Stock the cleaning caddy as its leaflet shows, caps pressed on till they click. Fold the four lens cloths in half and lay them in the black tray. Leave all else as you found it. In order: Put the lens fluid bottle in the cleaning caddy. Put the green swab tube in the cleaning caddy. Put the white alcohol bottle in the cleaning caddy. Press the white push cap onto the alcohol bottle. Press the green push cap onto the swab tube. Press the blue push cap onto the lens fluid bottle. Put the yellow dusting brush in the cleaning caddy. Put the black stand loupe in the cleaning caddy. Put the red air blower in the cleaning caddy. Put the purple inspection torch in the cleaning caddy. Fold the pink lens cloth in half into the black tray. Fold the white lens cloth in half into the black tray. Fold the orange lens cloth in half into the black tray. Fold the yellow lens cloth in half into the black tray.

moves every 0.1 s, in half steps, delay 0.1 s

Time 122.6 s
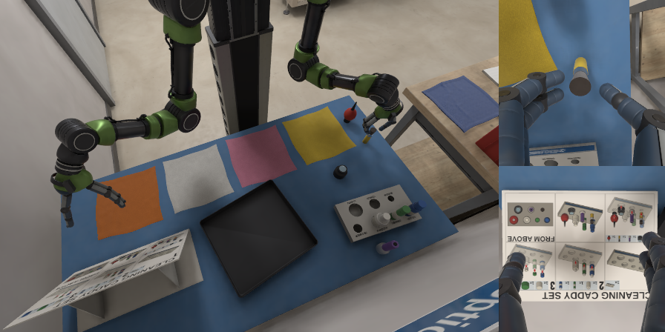C562 R381671304521583449590505544126t500425646i512574647m488574647e434670395 L625707402500600500600500506039t500529645i512473646m488472646e551675463

L502552502
L500542502
L500530504
L500518502
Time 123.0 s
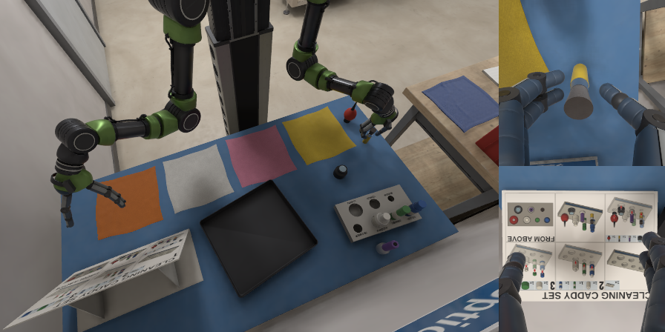C562 R381671304521583449590505544126t500425646i512574647m488574647e434670395 L625716402500600500600500506039t500529645i512473646m488472646e550675464

hold
hold
hold
hold
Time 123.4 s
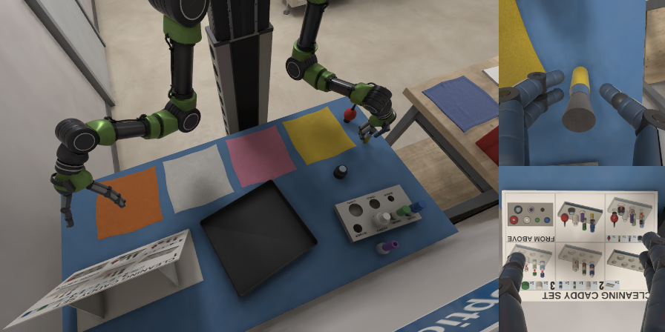C562 R381671304521583449590505544126t500425646i512574647m488574647e434670395 L625717402500600500600500506039t500529645i512473646m488472646e550675464

Lt500496500i500504500m500505500
hold
Lt500496500i500504500m500505500
Lt500496500i500504500m500505500
Lt500496500i500504500m500505500
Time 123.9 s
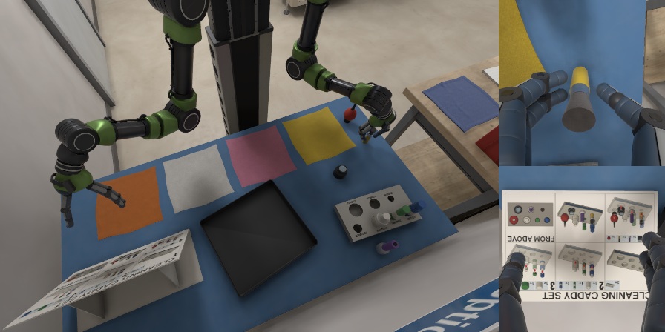C562 R381671304521583449590505544126t500425646i512574647m488574647e434670395 L625717402500600500600500506029t500524645i512477646m488478646e550675464

Lt500496500i500504500m500505500
Lt500496500i500504500m500505500
Lt500496500i500504500m500505500
Lt500496500i500504500m500505500
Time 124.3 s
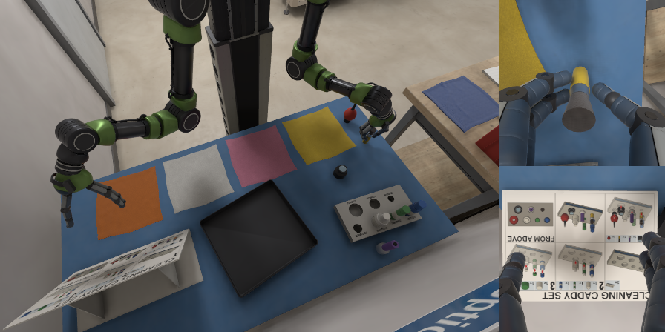C562 R381671304521583449590505544126t500425646i512574647m488574647e434670395 L625717402500600500600500506019t500519645i512482646m488484647e550675464

Lt500496500i500504500m500505500
Lt500496500i500504500m500505500
Lt500501500i500504500m500499500
Lt500498499i500501500m500502499
